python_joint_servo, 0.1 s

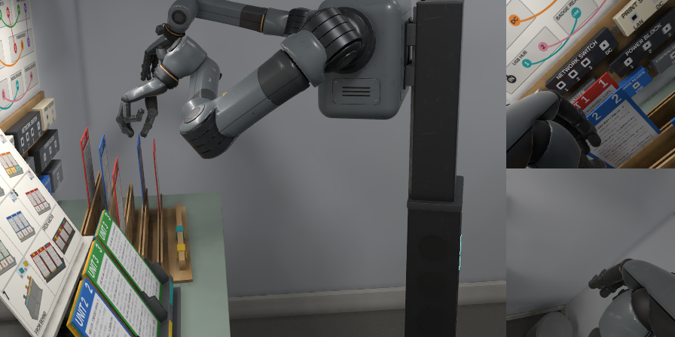R joints 58 61 -34 61 -128 71 -149, 723 -394 357, 0 0 -100, 91 -42 0, 96, tips 17 -13 122, 29 106 123, 6 107 125, -18 107 121. L joints 49 24 -54 103 9 -107 81, 592 39 299, 9 12 -99, -92 -38 -13, 14, tips 17 -32 123, 25 -62 125, 6 -62 125, -13 -40 66. Torso joints 767. Base. Camera -176 1572 689, 29 -92 -28, -96 -29 -4
right.servo_j([1.007, 1.065, -0.598, 1.072, -2.226, 1.241, -2.593])
right.gripper.move(0.096)
right.move_thumb(0.017, -0.013, 0.122)
right.move_index(0.029, 0.106, 0.123)
right.move_middle(0.006, 0.107, 0.125)
right.move_ring(-0.018, 0.107, 0.121)
left.servo_j([0.848, 0.416, -0.950, 1.792, 0.153, -1.874, 1.417])
left.gripper.move(0.014)
left.move_thumb(0.017, -0.032, 0.123)
left.move_index(0.025, -0.062, 0.125)
left.move_middle(0.006, -0.062, 0.125)
left.move_ring(-0.013, -0.040, 0.066)
torso.move(0.767)
base.move(0.000, 0.000, 0.000)

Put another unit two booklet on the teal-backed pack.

right.servo_j([1.007, 1.065, -0.597, 1.071, -2.225, 1.241, -2.594])
left.servo_j([0.934, 0.292, -1.012, 1.630, 0.114, -1.831, 1.482])
left.move_ring(-0.013, -0.041, 0.066)
